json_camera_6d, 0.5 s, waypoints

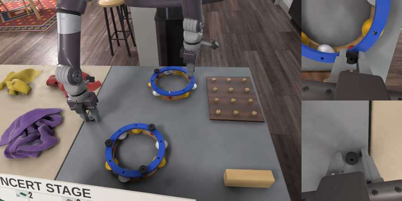R -241 70 777, 11 69 71, -99 3 12, 38. L 181 -131 864, 10 70 71, 34 -70 63, 23. Base. Camera 592, -10 -70 -71
{"right": {"position": [-0.241, 0.070, 0.777], "rotation": [-0.060, 0.719, -0.693, -0.993, 0.031, 0.118], "gripper": 0.038}, "left": {"position": [0.181, -0.131, 0.864], "rotation": [-0.934, -0.178, 0.308, 0.341, -0.696, 0.631], "gripper": 0.023}, "base": [0.000, 0.000, 0.000]}

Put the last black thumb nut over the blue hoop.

{"right": {"position": [-0.241, 0.069, 0.776], "rotation": [-0.060, 0.718, -0.693, -0.993, 0.031, 0.118], "gripper": 0.013}, "left": {"position": [0.181, -0.131, 0.863], "rotation": [-0.935, -0.179, 0.307, 0.341, -0.698, 0.630], "gripper": 0.013}, "base": [0.000, 0.000, 0.000]}
